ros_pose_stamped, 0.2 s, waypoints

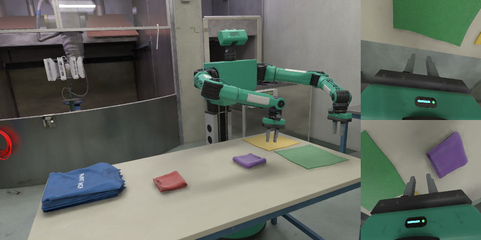R 533 -98 922, -3 -13 -99, -43 -89 13, 30. L 665 282 919, 0 0 -100, -99 10 0, 30. Base. Camera 1472 -1087 1383, -88 41 -23, 44 89 -7
right_pose: {position: {x: 0.5329, y: -0.0984, z: 0.9219}, orientation: {x: 0.972, y: -0.223, z: 0.002, w: 0.069}}
right_gripper: {position: 0.0301}
left_pose: {position: {x: 0.6651, y: 0.2823, z: 0.9189}, orientation: {x: 0.670, y: -0.742, z: 0.000, w: 0.001}}
left_gripper: {position: 0.0300}
base: {forward: 0.0000, left: 0.0000, turn_left: 0.000}

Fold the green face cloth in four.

right_pose: {position: {x: 0.5381, y: -0.0958, z: 0.9230}, orientation: {x: 0.968, y: -0.245, z: 0.006, w: 0.051}}
left_pose: {position: {x: 0.6750, y: 0.2790, z: 0.9187}, orientation: {x: 0.670, y: -0.743, z: 0.001, w: 0.002}}
base: {forward: 0.0000, left: 0.0002, turn_left: 0.000}
